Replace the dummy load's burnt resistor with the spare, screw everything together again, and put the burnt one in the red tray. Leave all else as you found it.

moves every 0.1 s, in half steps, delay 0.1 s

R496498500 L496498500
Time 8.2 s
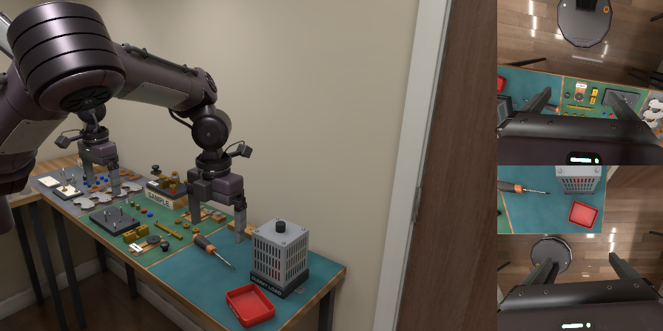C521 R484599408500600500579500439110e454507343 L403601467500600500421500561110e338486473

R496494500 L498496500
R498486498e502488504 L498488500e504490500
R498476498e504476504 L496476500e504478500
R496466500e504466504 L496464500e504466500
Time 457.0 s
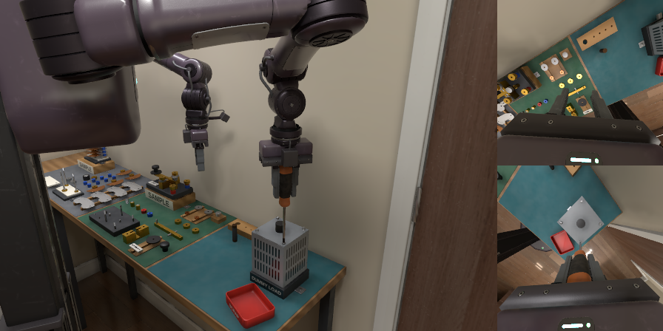C521 R521592435500600500599500513029e525493367 L462603512500600500524500403044e401503539

R497504496502526501500
hold
R497504496499508502500
hold
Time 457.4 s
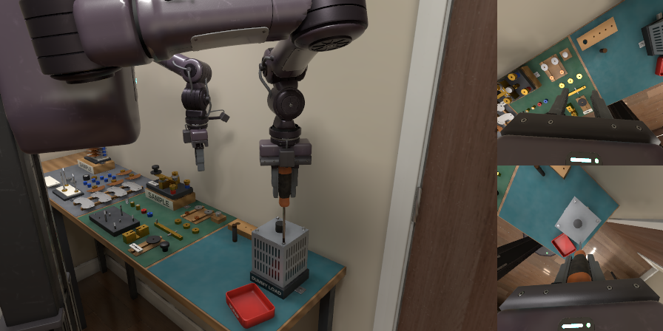C521 R521592434501600500600499501029e525494366 L462603512500600500524500403044e401503539

hold
R497500496502502501500
R497498496502498501500
R497494496500496500500
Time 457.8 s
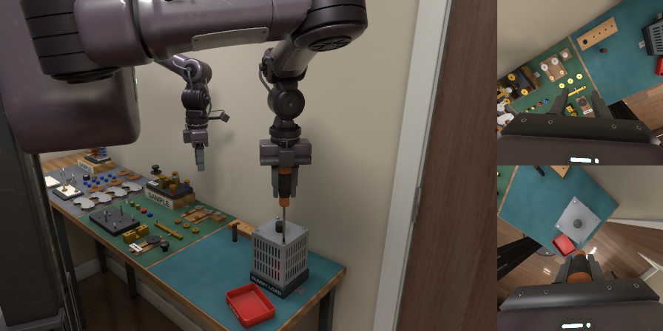C521 R521592434501600500600499501029e525494366 L462603512500600500524500403044e401503539

R497490496
R497490496500498500500
R497492496500494500500
R497496496500484500500
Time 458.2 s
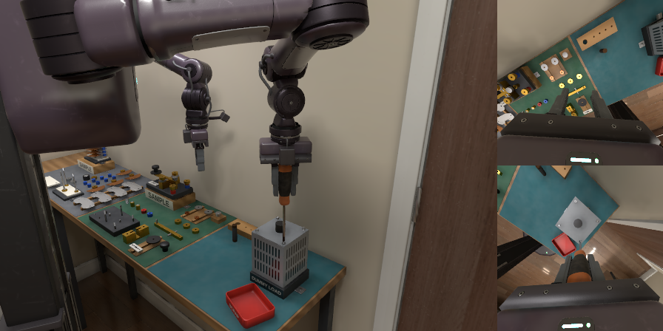C521 R521590434501600500600499504029e525493366 L462603512500600500524500403044e401503539

R497498496500470500500
R497494496500442500500e497478505
R499490497500416500500
R502488501500404500500
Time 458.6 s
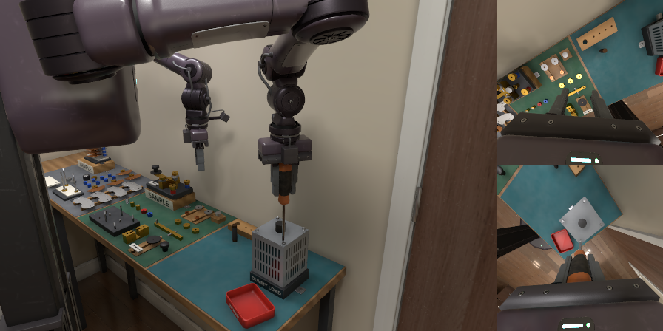C521 R521589434501600500593499538029e524489367 L462603512500600500524500403044e401503539

R506486506500404500500e492470518
R513490510500404500500e490470526
R519494515500402500500e489472528
R522496522500402500500e488478534
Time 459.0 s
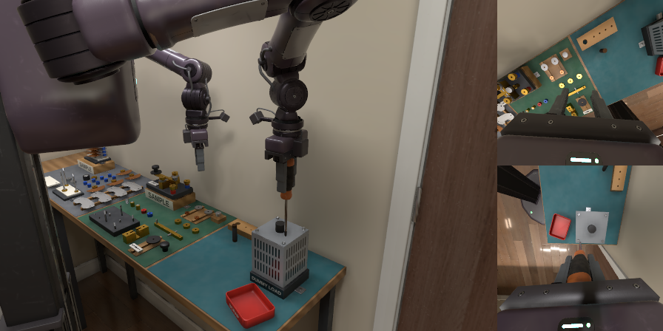C521 R523587436500600500542500591029e522483371 L462603512500600500524500403044e401503539

R525498525500402500500e486478538
R527498526500402500500e484482541
R528498527501404498500e483484543
R527498526503404499500e480482544
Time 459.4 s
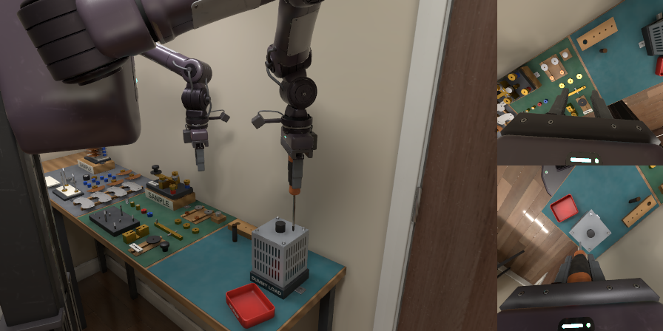C521 R530587443500600500469500595029e519478380 L462603512500600500524500403044e401503539

R523498524502402501500e487498536
R522498519500402500500e495516525
R517500514501402498500e499518518
R510504508501404498500e498514515
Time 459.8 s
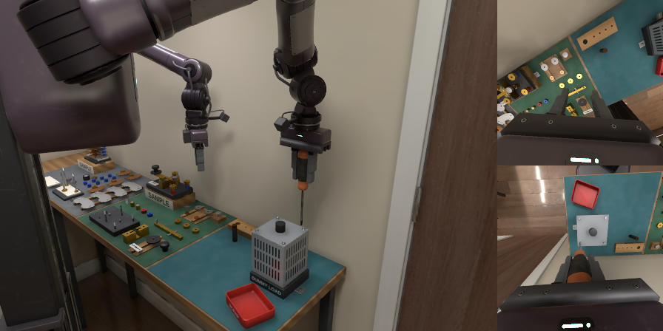C521 R535587448500600500412500548029e517479385 L462603512500600500524500403044e401503539

R503506504500404500500e498514515
R500506500500402500500e499510511
R498506499500408500500e500510509
R497504496500444500500
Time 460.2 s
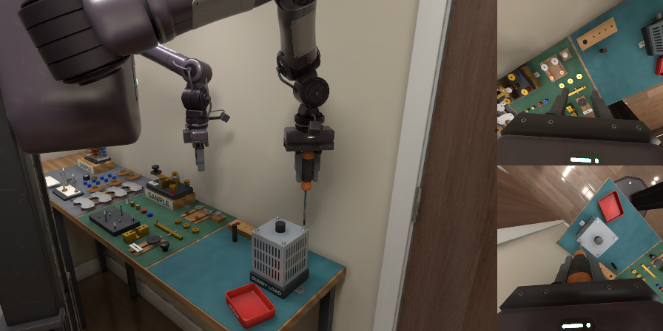C521 R536589450500600500403500476029e517480387 L462603512500600500524500403044e401503539

R499500497500482500500
hold
hold
R498506495500504500500
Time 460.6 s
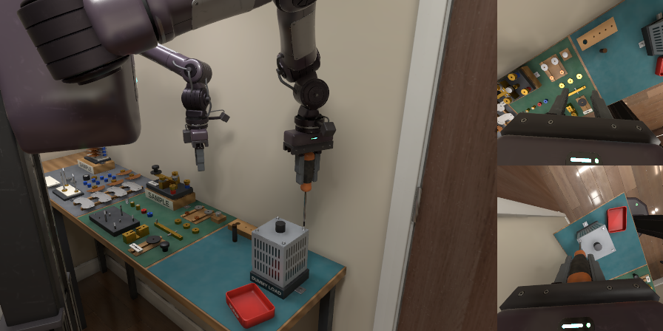C521 R537590450500600500408500460029e517480387 L462603512500600500524500403044e401503539

R498514495500514500500
R498510495500548500500
R498504495501586498500
R498504495501602498500
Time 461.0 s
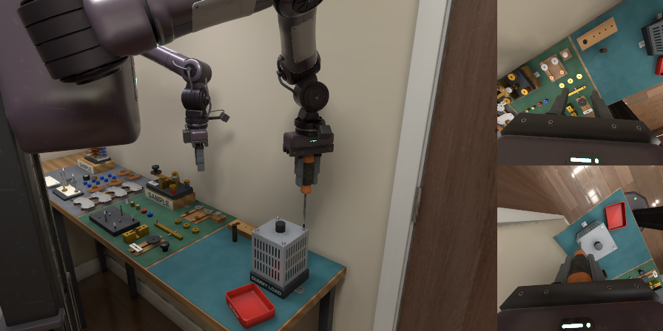C521 R536591450500600500401500485029e518484386 L462603512500600500524500403044e401503539

R498504495502606501500
R498504495502606501500
R497504496500606500500
R496504495500606500500
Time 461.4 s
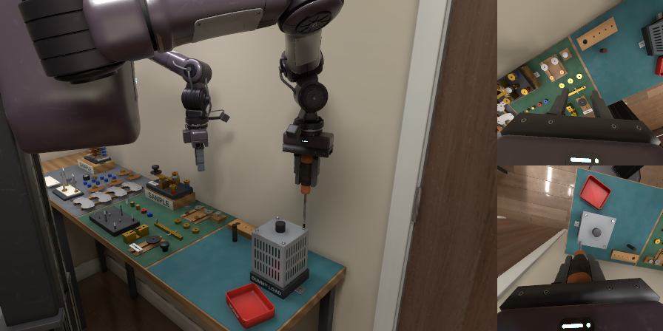C521 R536591450500600500421500561029e521492382 L462603512500600500524500403044e401503539

R495504497500606500500
R497504498500606500500e501518503
R497504496500606500500e498508508
R497504498500606500500e498504508
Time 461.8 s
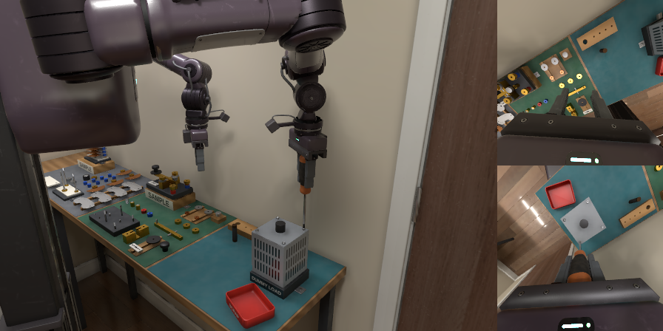C521 R536591450500600500489500599029e522495381 L462603512500600500524500403044e401503539

R497504498500606500500e498506508
R497504498500606500500e498506508
R499504497500606500500e498504508
R499504497501606503500e498506508
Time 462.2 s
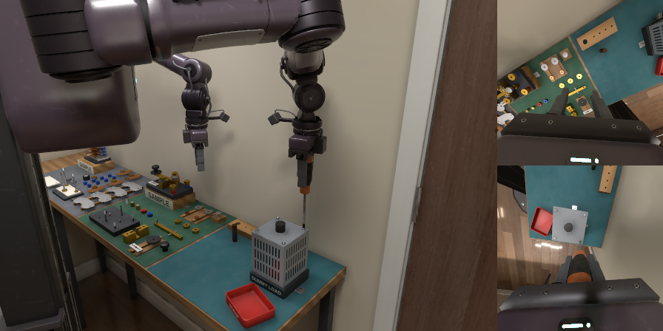C521 R536591450501600500565499576029e522495382 L462603512500600500524500403044e401502539

R499504497502606501500e498504508
R497504498500606500500e499506506
R499504497500606500500e498506508
R499504497502606501500e498504508
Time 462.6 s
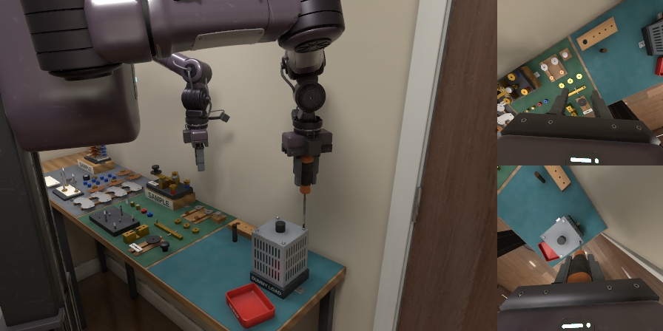C521 R536591450501600500600499506029e522496382 L462603512500600500524500403044e401502539

R499504497502606501500e499506506
R499504497502606501500e498504508
R499504497502604501500
R499504497502606501500e501524498
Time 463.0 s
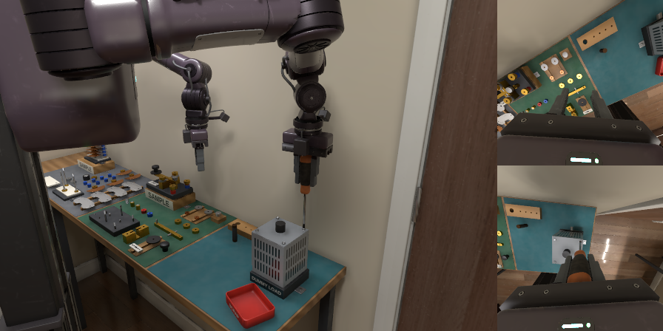C521 R536591450501600500573500432029e522497382 L462603512500600500524500403044e401502539

R499504497502600501500
R499504497502560501500
R499504497502520501500
hold
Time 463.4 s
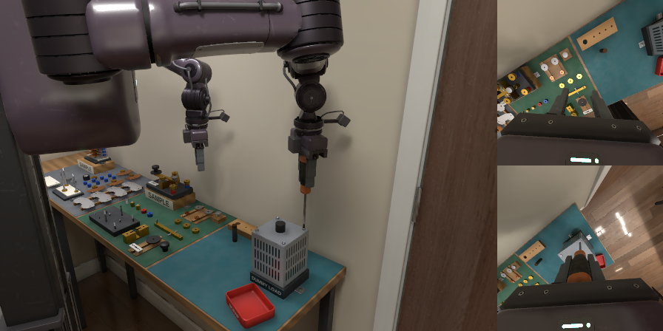C521 R537591450500600500525500403029e522500381 L462603512500600500524500403044e401503539

hold
R497494498
R497488498500492500500
R497488498500456500500
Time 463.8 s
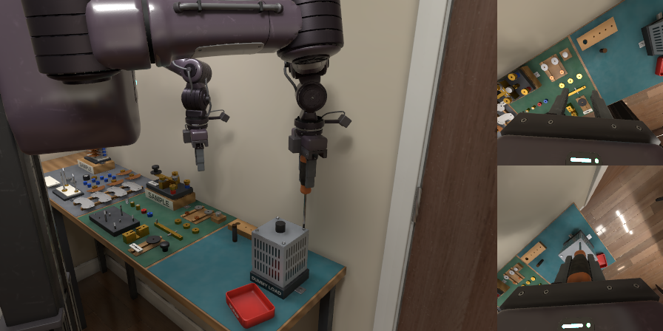C521 R536591450500600500525500403029e522499381 L462603512500600500524500403044e401503539

R497494498500416500500e497478510
R497496498501398498500
R495498497500394500500e493470512
R496498495500394500500
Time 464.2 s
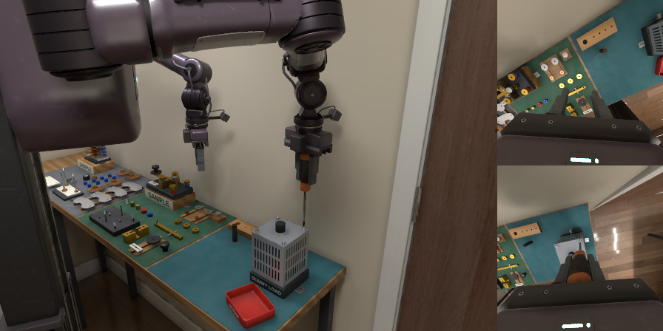C521 R536590451500600500578500437029e521493382 L462603512500600500524500403044e401502539

R497496496500394500500
R497498496500394500500e490470513
R496500495500394500500
R497498496500396500500
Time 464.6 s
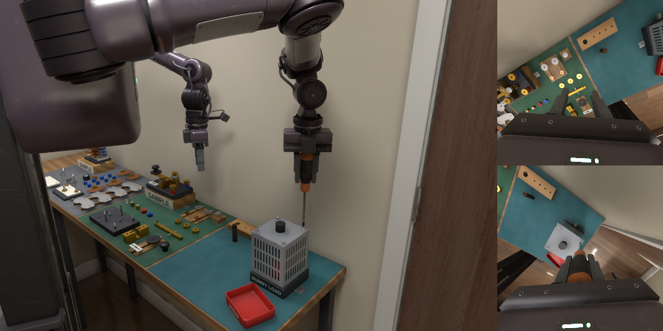C521 R536590450500600500599500515029e519487384 L462603512500600500524500403044e401503539

R498498495500396500500
R498496495501394498500e484466516
R498498495501394498500e489478512
R498498495500394500500e497498505
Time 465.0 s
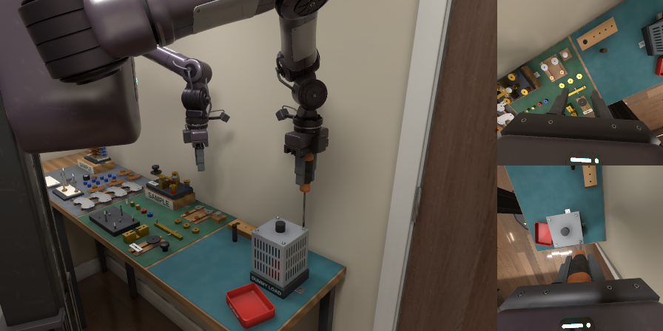C521 R536590450501600500557500582029e517481387 L462603512500600500524500403044e401503539

R498498495500394500500e500504504
R500498496500394500500e498500503
R500498496500396500500e500504504
R500498496500394500500e502508501
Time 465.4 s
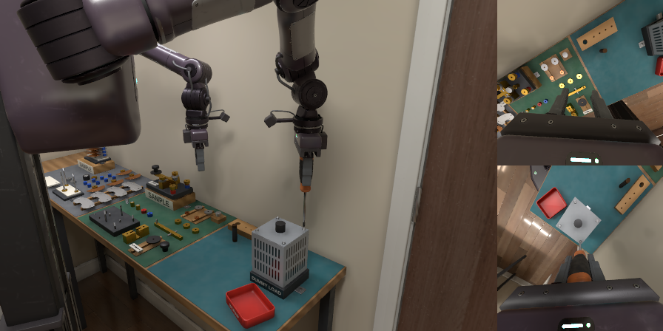C521 R536590450500600500479500598029e517481386 L462603512500600500524500403044e401503539

R500498496500394500500e501506503
R499498497500394500500e499504506
R499498497500394500500e499504506
R499498497500394500500e499504506
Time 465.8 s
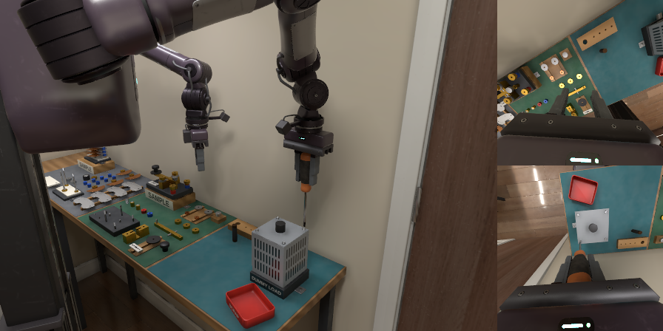C521 R536590449500600500415500552029e517481386 L462603512500600500524500403044e401503539

R499498497500394500500e497500505
R499498497500394500500e496500507
R499498497500402500500e499504506
R499498497500440500500
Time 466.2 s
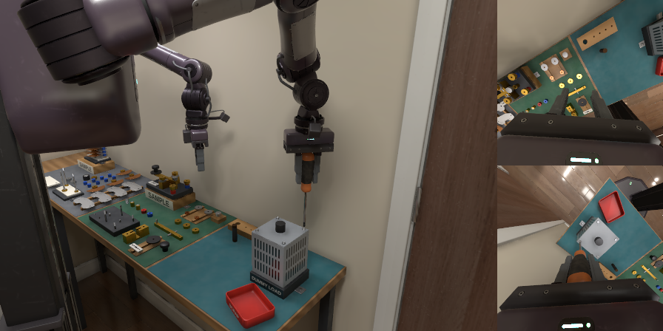C521 R536590450500600500403500474029e517481387 L462603512500600500524500403044e401503539

R499498497500480500500
hold
hold
R497508496502504501500
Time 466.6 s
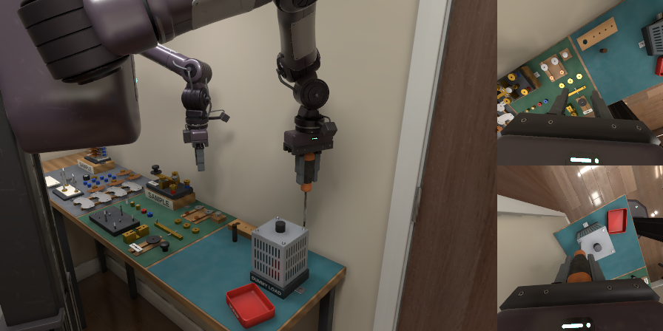C521 R537590450500600500409500457029e517480387 L462603512500600500524500403044e401503539

R497514496502512501500
R498510495500548500500
R498504495500586500500
R498504495500604500500
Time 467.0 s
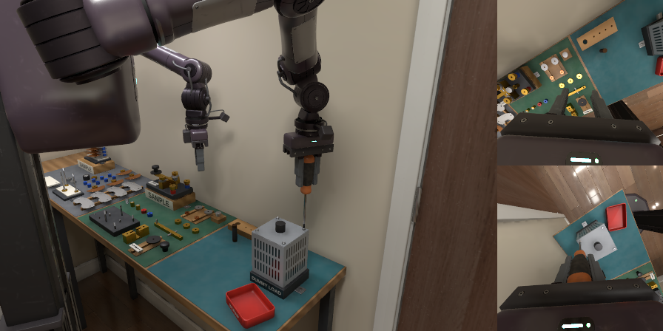C521 R536591450500600500402500482029e519485385 L462603512500600500524500403044e401503539

R498504495500608500500
R496504495500608500500
R496504495500606500500
R496504495500606500500
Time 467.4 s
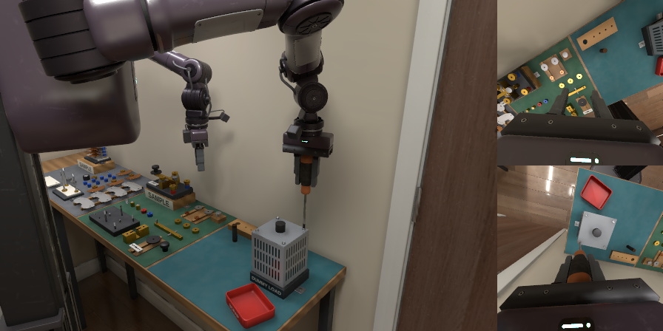C521 R536591450500600500420500559029e521492382 L462603512500600500524500403044e401503539

R497504496500606500500
R497504496500608500500e501518503
R497504496500608500500e499508506
R497504496500606500500e497502510
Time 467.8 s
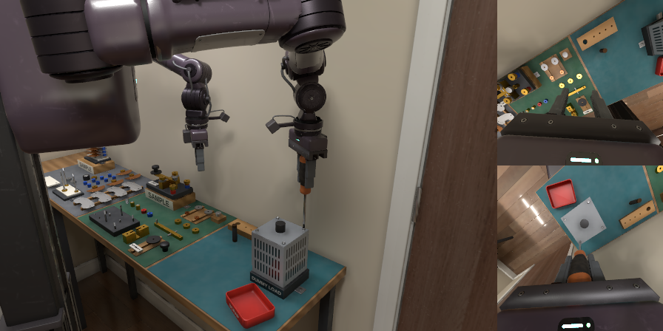C521 R536591450500600500488500599029e522496381 L462603512500600500524500403044e401502539

R497504496500606500500e498506508
R497504498500606500500e498506508
R497504498499606502500e497504510
R498504499499606502500e499506506
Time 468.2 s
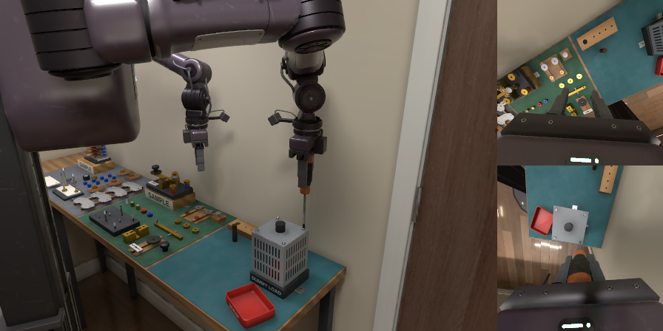C521 R536591450501600500563499577029e522496382 L462603512500600500524500403044e401502539

R497504498500608500500e497504510
R497504498500608500500e499506506
R499504497502606501500e500506504
R499504497502606501500e500504504
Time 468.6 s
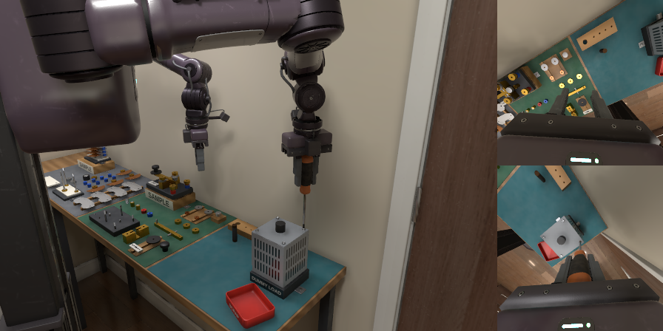C521 R536591450501600500600499507029e522496382 L462603512500600500524500403044e401502539

R499504497502606501500e499506506
R499504497502606501500e498502503
R499504497502608501500
R499504497500606500500
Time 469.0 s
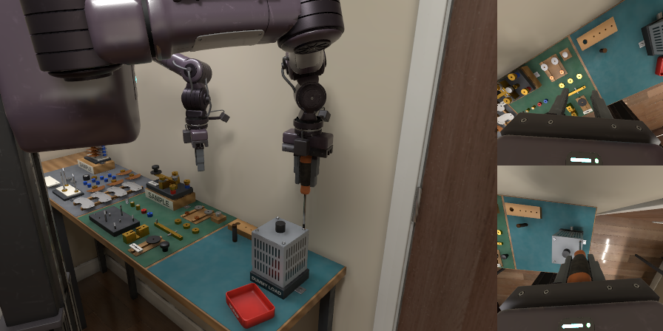C521 R536591450500600500574500432029e522497382 L462604512500600500524500403044e401503539

R499502497502600501500e504524497
R499496497502562501500
R499488497502514501500
R497488498503458499500
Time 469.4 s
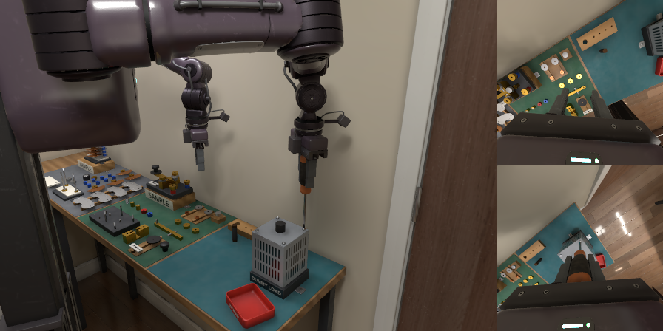C521 R537591450500600499526500403029e522499381 L462603512500600500524500403044e401502539

R495492497501414498500
R495496497500398500500
R497496498500396500500
R497498496500394500500
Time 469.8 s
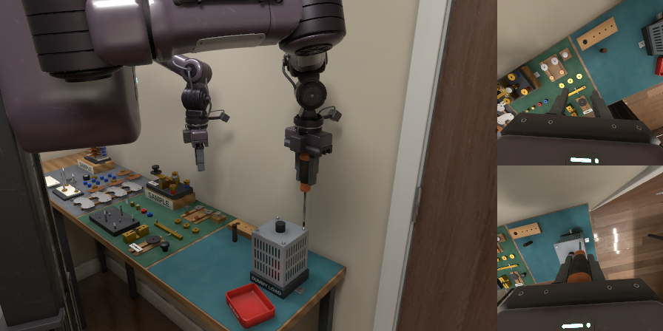C521 R536590450500600500578500437029e522495382 L462603512500600500524500403044e401502539

R497498496500394500500
R497498496501394498500e490472517
R496498495501394498500
R496498495500394500500
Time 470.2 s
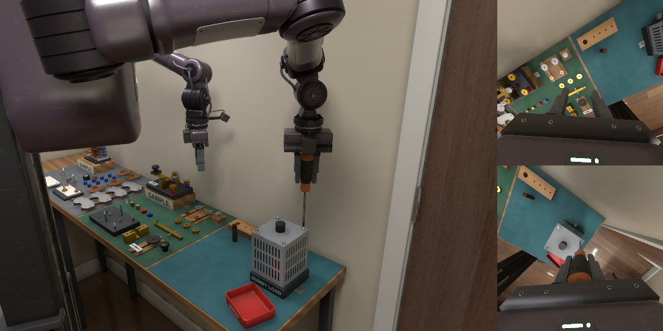C521 R536590450500600500599500514029e520489383 L462603512500600500524500403044e401503539

R497498494500394500500e488472518
R498498495501396498500
R498498495501394498500
R498498495500394500500e490484513
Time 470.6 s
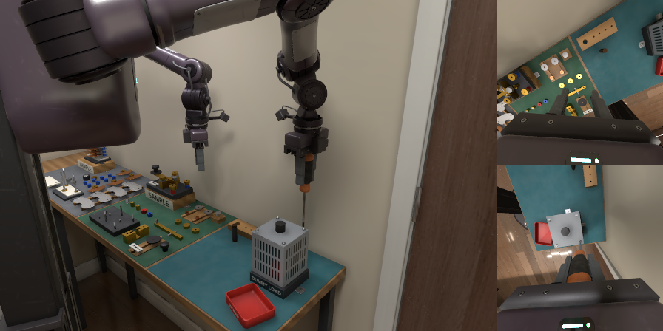C521 R536590450500600500557500582029e518482386 L462603512500600500524500403044e401503539

R498498495500394500500e495496509
R500498496500396500500e497500505
R500498496500394500500e498500503
R500498496500394500500e500504504
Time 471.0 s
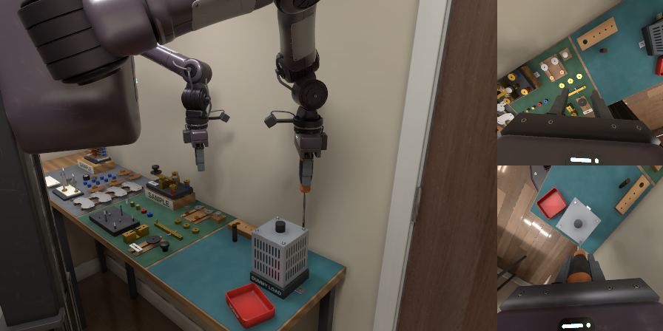C521 R536590450500600500480500598029e517481386 L462603512500600500524500403044e401503539

R500498496500394500500e502508501
R499498497500394500500e501508503
R499498497501394498500e499504506
R501498498501394498500e497498505
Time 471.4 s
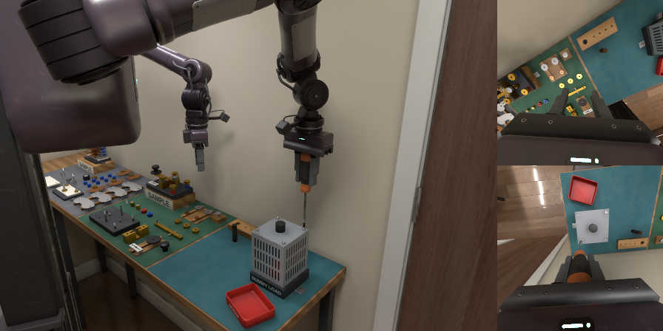C521 R536590449500600500415500552029e517481386 L462603512500600500524500403044e401503539

R501498498500394500500e498502508
R499498497500394500500e498504508
R499498497500402500500e500506504
R499498497500440500500
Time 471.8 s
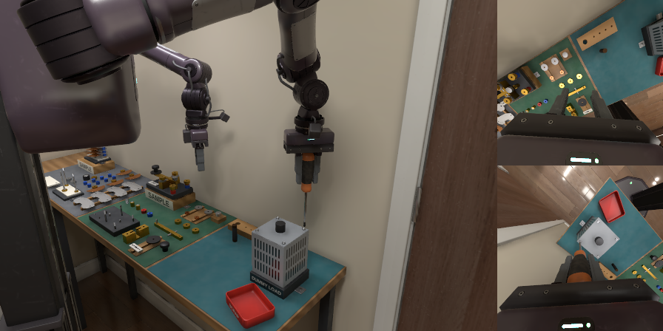C521 R536590450501600500403501474029e517481386 L462604512500600500524500403044e401503539

R499498497500480500500
R497498496
hold
R497500496
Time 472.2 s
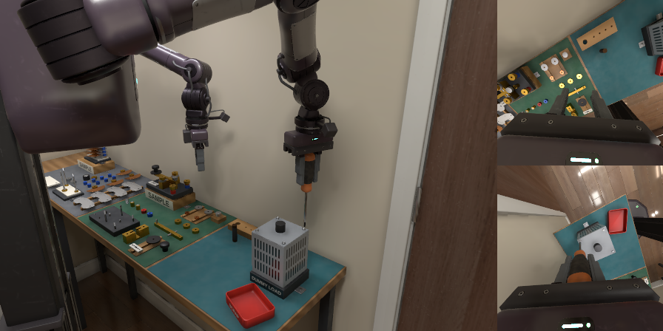C521 R537590450500600500410500457029e517481387 L462603512500600500524500403044e401503539

R499506497500504500500
R497512496500514500500
R497508496500548500500
R498504495500586500500
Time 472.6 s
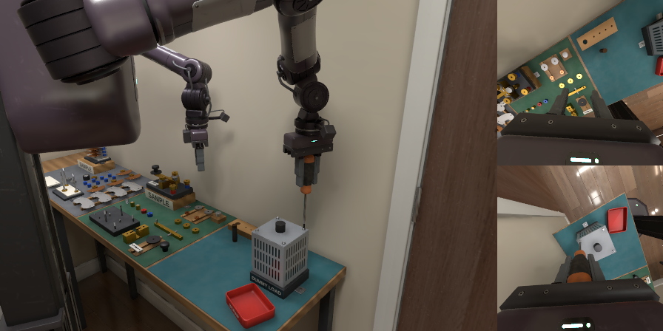C521 R536591450500600500406500466029e518483386 L462603512500600500524500403044e401503539

R498504495502604501500
R498504495502606501500
R497504496500606500500
R496504495500606500500
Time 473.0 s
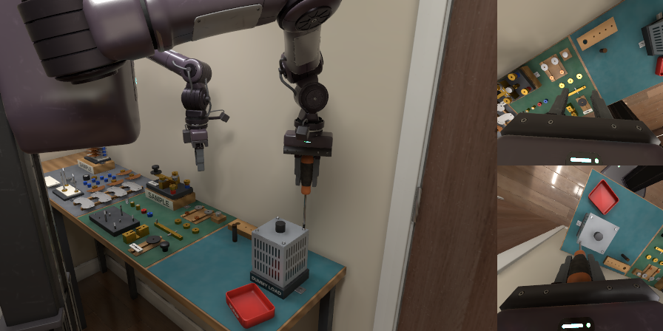C521 R536591450500600500409500541029e521490383 L462603512500600500524500403044e401503539

R496504495500608500500
R496504495500608500500
R497504496500606500500e500516504
R497504496500606500500e497504510
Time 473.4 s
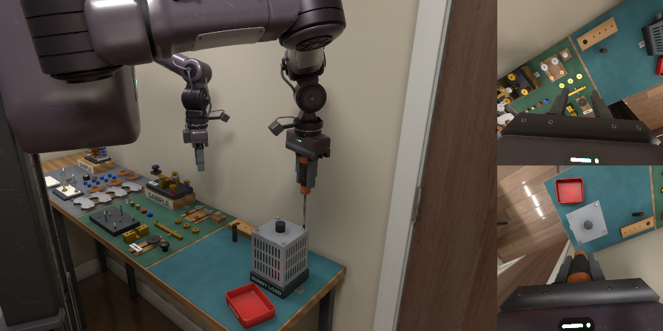C521 R536591450500600500468500595029e522496381 L462603512500600500524500403044e401503539

R497504498500608500500e497504510
R497504498500606500500e497504510
R497504498499606502500e499506506
R497504498499606502500e499504506
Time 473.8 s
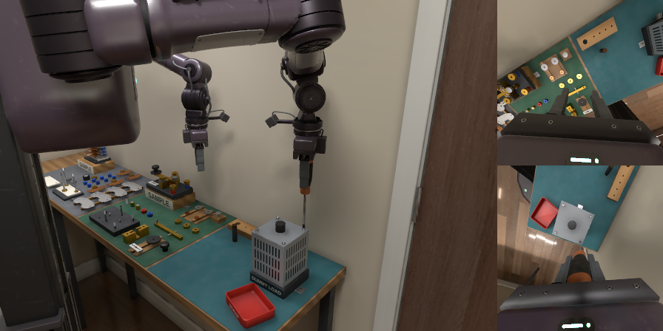C521 R536591450501600500546500589029e522496382 L462603512500600500524500403044e401503539

R497504498500606500500e499506506
R497504498500608500500e499506506
R499504497502608501500e498504508
R499504497501606503500e500504504
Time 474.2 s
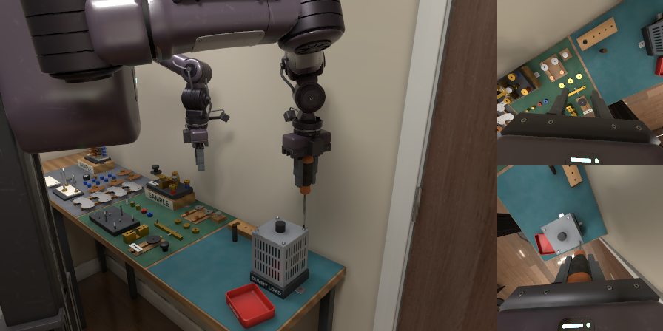C521 R536591450501600500596499527029e522496382 L462603512500600500524500403044e401502539

R499504497501606503500e498504508
R498504499500606500500e499504506
R499504497500606500500e499508506
R499504497502608501500
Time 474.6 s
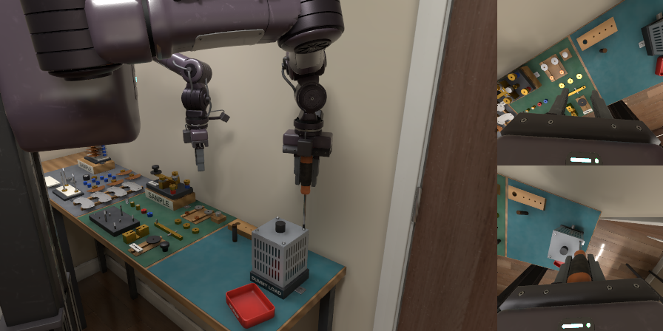C521 R536591450500600500586500449029e521496383 L462603512500600500524500403044e401502539

R499504497502608501500
R499502497502600501500e499524497
R499494497502560501500
R497488496502514501500e499482502
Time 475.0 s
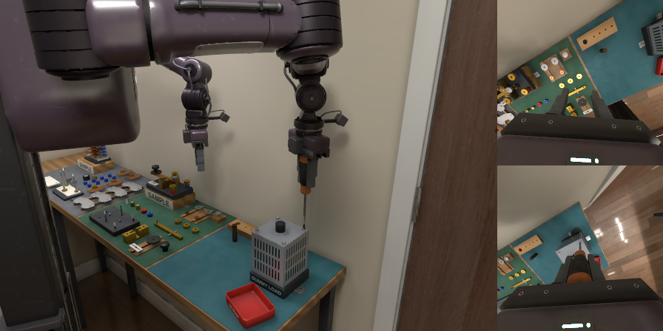C521 R537592450500600500528500404029e522500381 L462604512500600500524500403044e401503539

R497488498501460498500e496464507
R495494497501414498500e494466510
R495496497500396500500
R497496496500396500500
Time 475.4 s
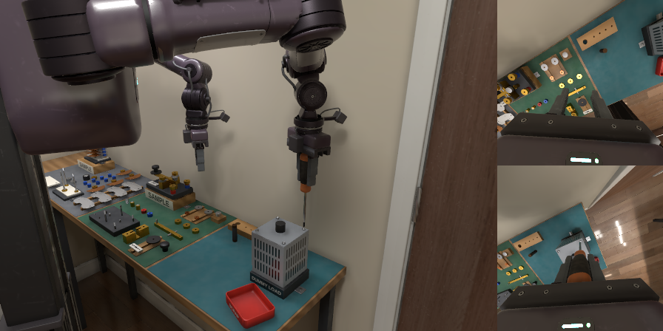C521 R536590450500600500564500423029e521493382 L462603512500600500524500403044e401503539

R497500496500396500500
R497498496500394500500
R496498495500394500500
R496498495501394498500
